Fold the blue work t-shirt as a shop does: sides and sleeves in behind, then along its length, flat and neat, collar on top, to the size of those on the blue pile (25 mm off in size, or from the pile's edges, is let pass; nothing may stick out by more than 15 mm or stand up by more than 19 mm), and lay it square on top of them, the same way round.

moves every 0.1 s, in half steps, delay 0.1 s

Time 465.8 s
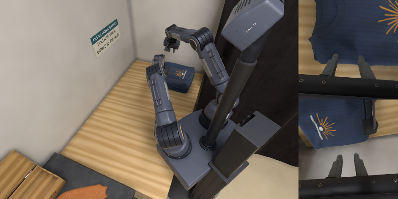C548 R534672531508590544408490538025e557599434 L517719513513594532592500462045e501637421

L556482474
L567488471
L569496471
L569506471
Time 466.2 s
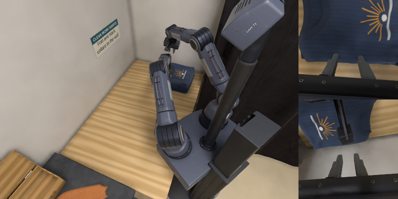C548 R534672531508590544408490538025e557599434 L529716509513594532592500462045e506631419

L565512471
L550518478
L529520486
L513530493
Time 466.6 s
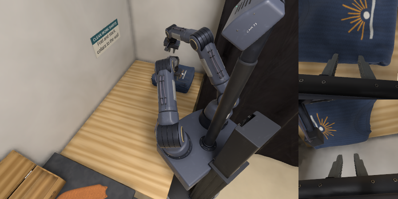C548 R535672531508590544408490538025e557599434 L541719504513594532592500462045e513628418

L504534496
L498534496
L498532498
L500526498
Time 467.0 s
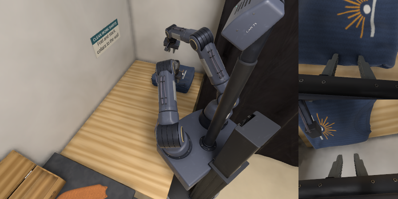C548 R534672531508590544408490538025e557599434 L542727504513594532592500462045e514631420

L500518498
hold
hold
L500504496
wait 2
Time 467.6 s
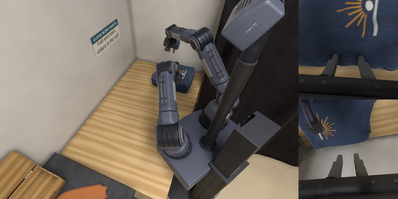C548 R534672531508590544408490538025e557599434 L542729504513594532592500462045e514633421

hold
L500496496
L500488496
L502478496
L502468498
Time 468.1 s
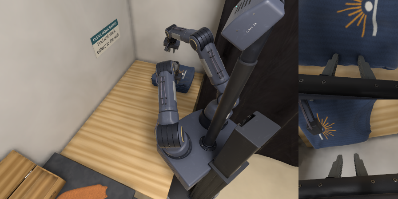C548 R534672531508590544408490538025e557599434 L542728504513594532592500462045e514633421

L500460498
L500456496
L503458492506500498500
L507458487514500495500
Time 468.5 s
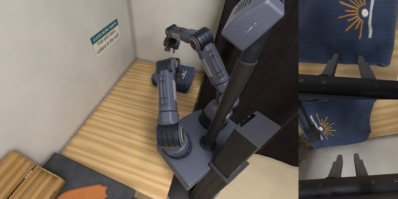C548 R534672531508590544408490538025e557599434 L542720504513594532592500462045e514629419

L512462475520502496500
R500498496 L519464465522502496500
L523470460523500494500
L525474458521500494500
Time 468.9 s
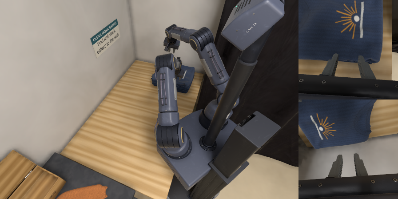C548 R534672531508590544408490538025e557599434 L545713499516588545592503461045e513618413

L523480460521500494500
L521482462519500493500
L521486462517502493500
L521488466516502495500
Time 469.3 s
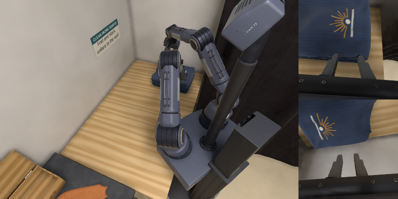C548 R535672531508590544408490538025e557599434 L550709491520579557592504462045e518608405

L520490470514500495500
L516492473512500497500
L510496481508500499500
L507498485506500498500
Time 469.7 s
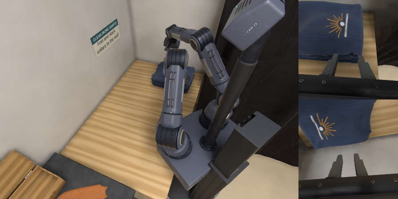C548 R535672531508590544408490538025e557599434 L554707485523573564592505462045e524604401

L505498492
hold
hold
hold
R500500500500500500520 L500498498498500500467
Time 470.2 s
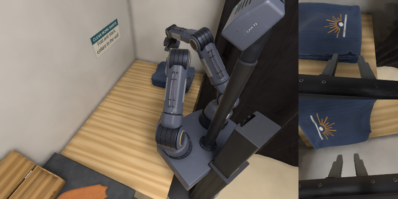C548 R534672531508590544408490538025e557599434 L554707484523572566592505462045e527603399

R502504504502500498500 L502500500496500502500
R503510508 L504502504494500502500
R505514512502500498500 L506504506492500501500
R505516516502500496500 L505504510490500503500
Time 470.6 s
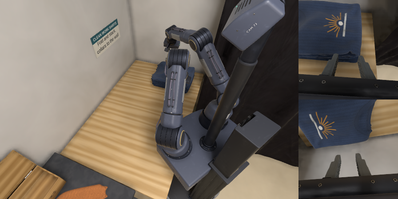C548 R535673532509589544408490538033e557600435 L555708485523574564592505462045e526604400

R505520518504500494500 L505508510488500505500
R506522521 L507512513486500505500
R508524523504500496500 L507514513486500505500
R508526525504500494500 L509516515484500505500
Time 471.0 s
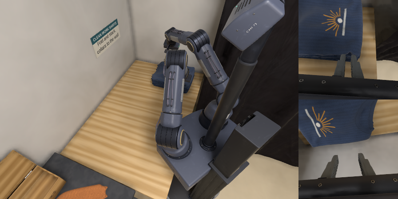C548 R536678537512588546408492538045e555603438 L556710488520580556592504461012e525606403

R506528527504500494500 L509520515482500505500
R508530527504500494500 L509520515482498505500
R508530527504500494500 L509522513482498505500
R508528527504500494500 L511524513482500505500
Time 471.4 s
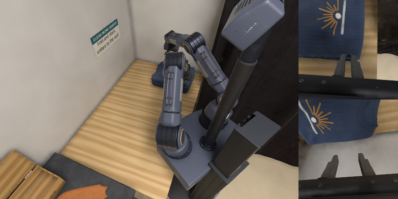C548 R538685543515586549408495538045e552609443 L558714492517588545592502462012e524613408

R506526527504500494500e480538520 L509528513484500505500
R508526527504500494500 L507532511484500505500
R506524523504500494500 L504534504488500505500
R506522521504502494500 L502534500492500503500
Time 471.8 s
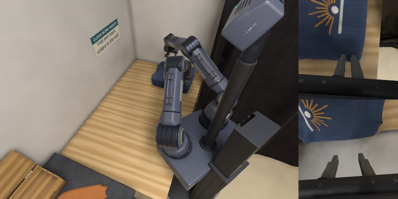C548 R539691549519584551408498538045e549616447 L560721495514593534592500462012e526621414

R505520518504500496500 L500534498
R505518516504500496500 L498530498
R505514512 L498526498
R501510508502500498500 L500520498
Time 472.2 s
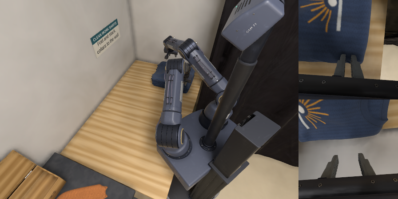C548 R540695553521582553408499538045e547621450 L560727495513594531592500462012e527627417

R502506506502500498500 L500514498
L500506496
hold
hold
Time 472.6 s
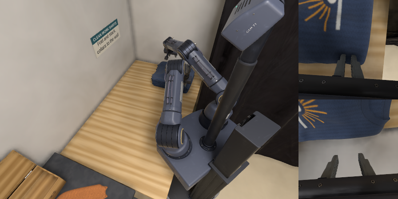C548 R541697555523581554408500538045e547623452 L560730495513594532592500462012e527629418

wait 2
L500500496502500498500
L500498496504500496500
L500494496506500496500
L500490496508500497500
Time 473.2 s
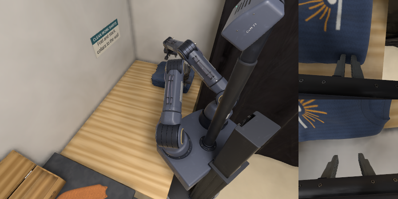C548 R541697555523581554408500538045e547623452 L560730495514593534592500462012e527628418

L500486496512500495500
L498484496514500495500
L498482496514500495500
L498480494515500493500
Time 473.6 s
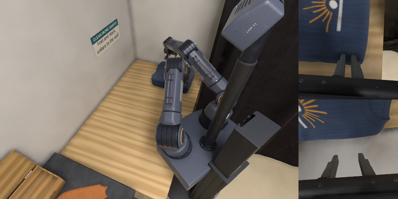C548 R541697555523581554408500538045e547623451 L560728495517589541592500462012e526624416

R500498498 L496476494517500491500
L495472492519500491500
L493470491521500492500
L491468487523500492500
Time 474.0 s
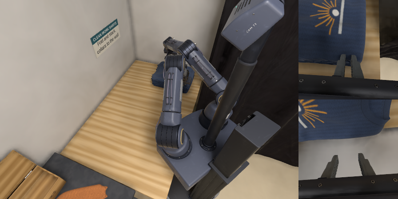C548 R541697555523581554408500538045e547623452 L559723494521584551592500462012e525619413

L486466477521500494500
L479464466516500495500
R498500500 L466464453512500497500
R498504504 L454464444512500499500
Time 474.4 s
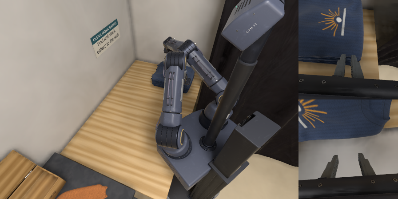C548 R541697555523581554408500538045e547623452 L556716489525574563592501462012e525612407

R497508510502500498500 L452470442510500501500
R495510516504500498500 L454478442508500501500
R494516522 L452482446
R494522524504500500500 L452484448
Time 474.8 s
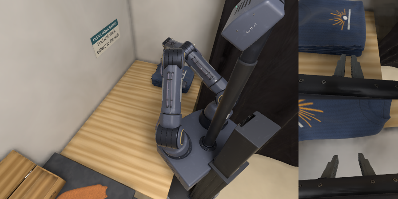C548 R540700558523580555408500539045e546626453 L546710477525569567592504462012e521603400

R494526526506500498500 L452488452e462478475
R494528528 L452488452
R494530526506500498500 L451490456
R496534524506500498500 L453492460502500502500
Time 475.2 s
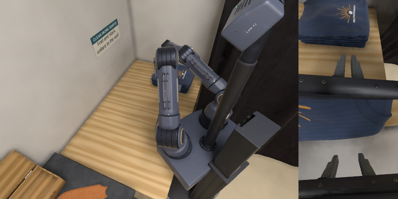C548 R539705564524578557408500539045e546635458 L536708467525569568592504462012e513597394

R496538520506498496500 L455494460
R497538516506498498500 L459494465
R497538510506500498500 L460494469
R500538504 L464496473
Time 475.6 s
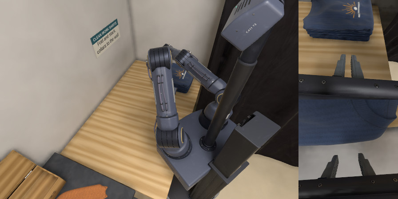C548 R538714569525576560408500538045e545643461 L527706460524569568592505462012e505595389

R500538500 L470498478
R502538498502500500500 L474498480
R500534498 L479498484
R500532498 L485498487
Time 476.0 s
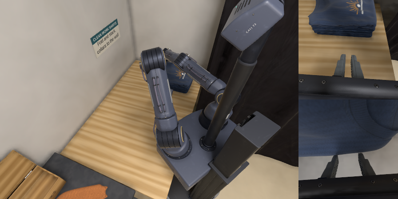C548 R538722569526575561408500539045e545650463 L520706455524569568592505462012e499594385

R500526498 L493498491
R500522496
R500516496 L500500498
R502512498
